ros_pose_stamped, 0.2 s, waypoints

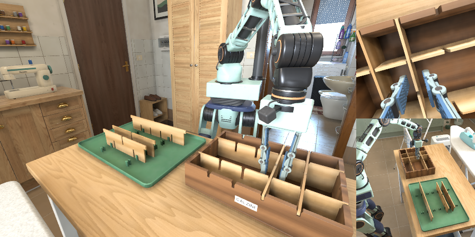R 595 240 76, 0 0 -100, -19 -98 0, 30. Base. Camera 1035 201 364, -83 -43 -36, -45 89 -4
pose: {position: {x: 0.5953, y: 0.2405, z: 0.0755}, orientation: {x: 0.995, y: -0.096, z: 0.001, w: 0.000}}
gripper: {position: 0.0300}
base: {forward: 0.0000, left: 0.0000, turn_left: 0.000}

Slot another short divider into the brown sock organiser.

pose: {position: {x: 0.5953, y: 0.2405, z: 0.0815}, orientation: {x: 0.995, y: -0.096, z: 0.000, w: 0.001}}
base: {forward: -0.0001, left: 0.0001, turn_left: 0.000}
